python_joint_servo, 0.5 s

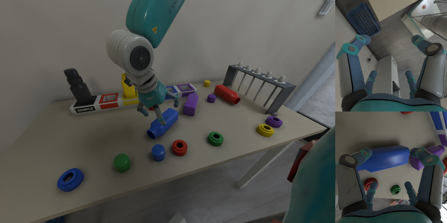R joints 98 33 -122 106 -102 66 32, 416 -216 103, 16 -39 -91, -46 -84 28, 94, tips 0 -54 123, 53 0 123, 0 54 123, -54 0 123. L joints 94 89 -84 128 -74 83 -34, 349 327 326, -1 1 -100, 0 -100 -1, 100, tips 0 57 123, 57 0 123, 0 -57 123, -57 0 123. Torso joints 494. Base. Head -36 38. Camera 146 -51 340, 64 -46 -62, -59 -81 0
right.servo_j([1.703, 0.568, -2.130, 1.856, -1.787, 1.147, 0.560])
right.gripper.move(0.094)
right.move_thumb(0.000, -0.054, 0.123)
right.move_index(0.053, 0.000, 0.123)
right.move_middle(0.000, 0.054, 0.123)
right.move_ring(-0.054, 0.000, 0.123)
left.servo_j([1.646, 1.559, -1.463, 2.226, -1.283, 1.453, -0.592])
left.gripper.move(0.100)
left.move_thumb(0.000, 0.057, 0.123)
left.move_index(0.057, 0.000, 0.123)
left.move_middle(0.000, -0.057, 0.123)
left.move_ring(-0.057, 0.000, 0.123)
torso.move(0.494)
base.move(0.000, 0.000, 0.000)
head.move(-0.627, 0.664)

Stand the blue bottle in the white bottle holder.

right.servo_j([1.676, 0.550, -2.134, 1.827, -1.789, 1.141, 0.546])
right.move_ring(-0.053, 0.000, 0.123)
head.move(-0.626, 0.661)
